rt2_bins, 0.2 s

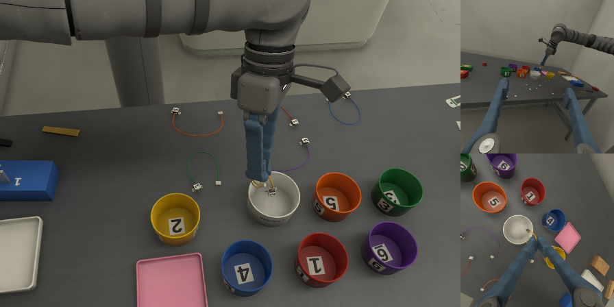R 611 -211 138, 30 -27 -92, 28 -89 35, 0. L 408 245 184, 49 -87 -7, -86 -50 10, 124. Camera 758 -487 628, -33 45 -83, 73 68 7

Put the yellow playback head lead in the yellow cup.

0 113 103 126 135 126 126 254 128 128 128 128 128 128 0
